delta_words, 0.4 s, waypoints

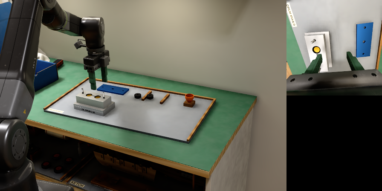R -198 626 1385, 0 100 0, 47 0 88, 67. Camera 720, -2 44 90, 100 4 0

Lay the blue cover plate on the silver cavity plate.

R right 38 down 25 away 98 ccw 1
